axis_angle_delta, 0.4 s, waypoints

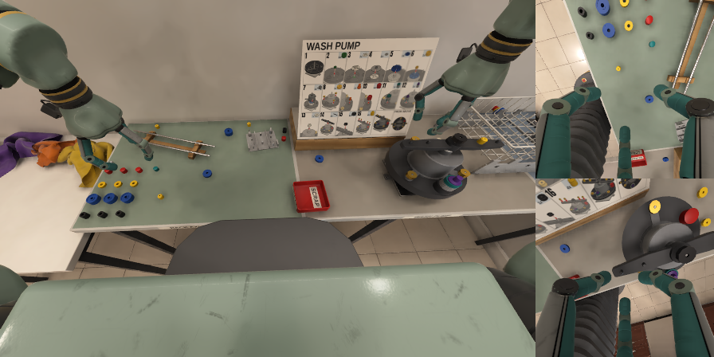R 441 -432 251, -1 -2 -100, -77 -63 2, 45, tips 0 -30 146, 26 16 147, -26 15 146. L 398 330 212, 0 -1 -100, 95 31 -1, 81, tips 0 54 147, 40 -23 147, -39 -22 147. Base. Camera 94 -3 557, 53 -2 -85, -4 -100 0

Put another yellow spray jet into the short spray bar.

right position: 0.0 0.0 0.0; gripper: 4.4; thumb: 0.0 0.0 0.0; index: 0.0 0.0 0.0; middle: 0.0 0.0 0.0
left position: -1.4 1.6 -5.1; rotation: 1.00 -0.07 -0.05 0.5; gripper: 4.7; thumb: 0.0 -1.7 0.0; index: -1.7 0.9 0.0; middle: 1.7 1.0 0.0
base: 0.0 0.0 0.0
